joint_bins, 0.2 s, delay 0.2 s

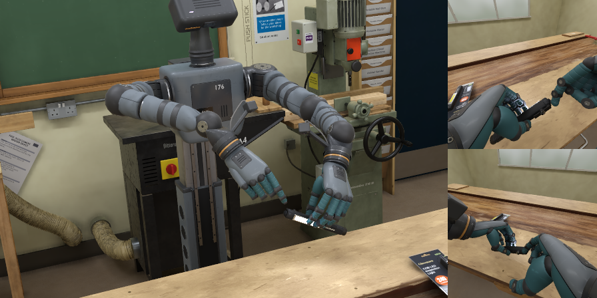R joints 106 29 -113 76 -81 34 -120, 602 -27 152, -3 54 -84, 100 -1 -4, 40, tips 15 8 124, 14 84 125, 6 44 74, -10 40 66, -22 39 60. L joints 79 12 -64 33 88 -52 14, 663 30 98, -9 -53 -85, -99 14 2, 14, tips 15 -28 124, 22 -58 125, 4 -57 125, -12 -57 121, -27 -54 109. Torso joints 767. Camera 1873 -595 710, -90 32 -30, 35 93 -7

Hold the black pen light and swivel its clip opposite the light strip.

128 128 128 128 128 128 128 110 128 128 128 128 128 128 128 128 128 128 128 128 128 128 128 128 128 128 128 128 128 128 0 128 128 128 128 128 128 128 128 128 128 128 128 128 128 128 128
